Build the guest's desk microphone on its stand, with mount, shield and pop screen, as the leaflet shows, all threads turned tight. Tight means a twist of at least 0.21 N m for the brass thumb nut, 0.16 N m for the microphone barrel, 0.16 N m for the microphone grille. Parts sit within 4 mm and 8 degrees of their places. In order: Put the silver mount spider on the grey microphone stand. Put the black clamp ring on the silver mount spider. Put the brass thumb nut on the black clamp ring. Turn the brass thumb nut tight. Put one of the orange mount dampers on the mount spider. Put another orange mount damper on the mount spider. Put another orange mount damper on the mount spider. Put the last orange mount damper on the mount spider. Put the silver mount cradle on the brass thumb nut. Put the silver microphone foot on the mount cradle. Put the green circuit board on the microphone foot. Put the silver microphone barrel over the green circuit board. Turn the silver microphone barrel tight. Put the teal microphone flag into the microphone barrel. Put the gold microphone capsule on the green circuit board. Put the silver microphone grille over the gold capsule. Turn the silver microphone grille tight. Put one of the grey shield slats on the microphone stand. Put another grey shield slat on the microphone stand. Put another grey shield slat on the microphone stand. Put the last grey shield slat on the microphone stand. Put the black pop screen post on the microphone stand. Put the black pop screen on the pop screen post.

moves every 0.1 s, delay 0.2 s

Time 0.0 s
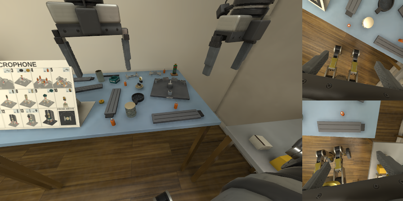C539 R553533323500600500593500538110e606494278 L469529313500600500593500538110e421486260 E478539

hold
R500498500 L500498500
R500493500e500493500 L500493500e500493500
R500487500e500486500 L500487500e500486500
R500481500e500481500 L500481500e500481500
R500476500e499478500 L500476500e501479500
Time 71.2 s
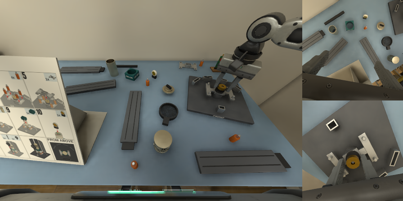C550 R575577329500600500412500547039e617519271 L450505336518597518570500429110e402487276 E500550

R500500500500496500500
hold
R500500500500505500496
R500500500500517500500e500496499
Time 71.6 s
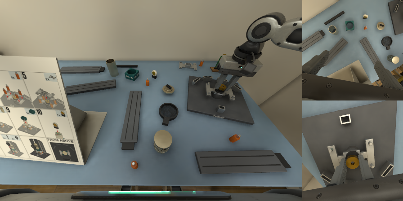C550 R575577329500600500402500521029e617520271 L450505336518597518570500429110e402487276 E500550

R500500500500530500500
R500500500500543500500
R500500500500551500500
R500500500500554500500e500496499
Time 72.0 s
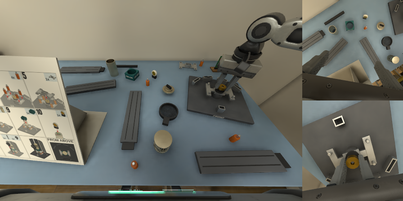C550 R575577329500600500410500544029e617519271 L450505336518597518570500429110e402487276 E500550

R500500500500555500500
R500500500500555499500
R500500500500554500500
R500500499500554500500e500497499
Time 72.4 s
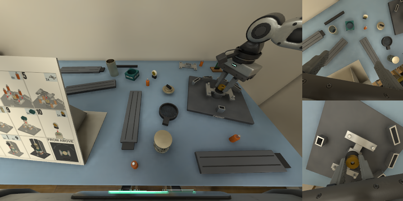C550 R575577329500600500469500595029e617518271 L450505336518597518570500429110e402487276 E500550

R500500499500555500500
R500500499500555500500
R500500499500555500500e500496499
R500500499500554500500
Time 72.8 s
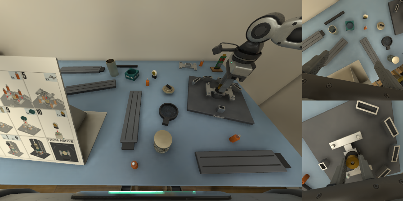C550 R575577329500600500548500588029e617517271 L450505336518597518570500429110e402487276 E500550

R500500499500554500500
R500500499500555500500
R500500499500555500500e500497499
R500500499499554500500
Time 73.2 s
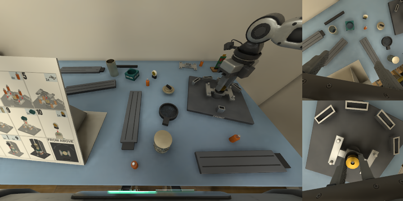C550 R575577329500600500597500524029e617517271 L450505336518597518570500429110e402487276 E500550

R500500499499551500500
R500500499500542500500
R500500499500529500500
R500500499500514500500
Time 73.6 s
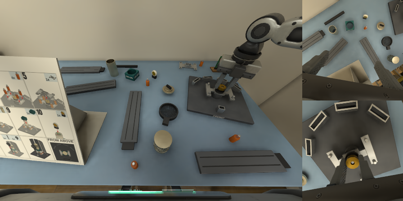C550 R575577329500600500585500447029e617516271 L450505336518597518570500429110e402487276 E500550

hold
hold
R500500499500499500511
hold
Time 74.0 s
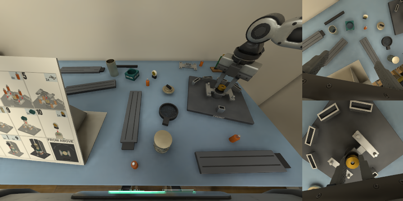C550 R575577329500600500568500426029e617516271 L450505336518597518570500429110e402487276 E500550

hold
hold
R500500501500499500500
R500500501500490500500e499496500
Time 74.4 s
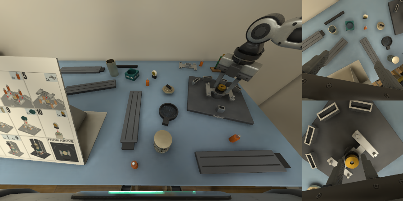C550 R575577329500600500568500427040e617516271 L450505336518597518570500429110e402487276 E500550

R500500500500477500500
R500499500500463500500
R500500500499452500500
R500500500500447500500e499501502
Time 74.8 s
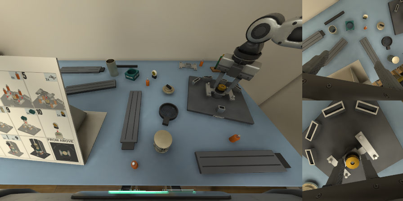C550 R575577329500600500579500439040e617515271 L450505336518597518570500429110e402487276 E500550

R500500500500446500500
R500500500500446500500
R500501500500445500500
R500500500500445500500e500500500
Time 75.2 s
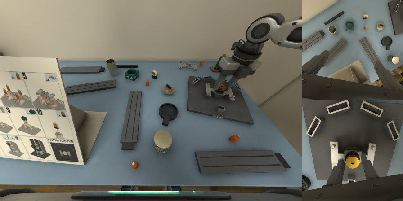C550 R575577329500600500599500511040e617517271 L450505336518597519570500429110e402487276 E500550

R500500500500445500500
R500499500500445500500
R501500499500446500500e500501500
R500500500500446500500
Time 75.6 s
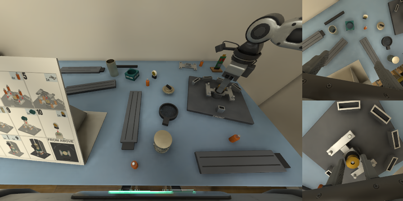C550 R575577329500600500559500581040e617518271 L450505336518597518570500429110e402487276 E500550

R500500500500445500500
R500500500500445500500e500501500
R500500500500446500500
R499500501500446500500
